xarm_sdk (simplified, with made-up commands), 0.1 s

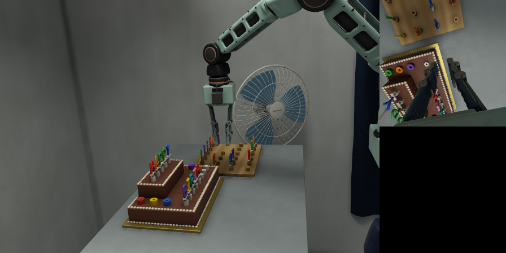R 553 -33 162, 0 1 -100, -100 -1 0, 24. Base. Camera 302 1108 539, 29 -92 -27, -96 -28 -8
arm.set_servo_cartesian([553.5, -32.7, 162.1, 180.0, 0.3, -89.4])
arm.set_gripper_position(149)
base.move(0.0, 0.0, 0.0)

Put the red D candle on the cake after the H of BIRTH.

arm.set_servo_cartesian([532.3, -79.8, 148.1, 179.8, 0.0, -89.4])
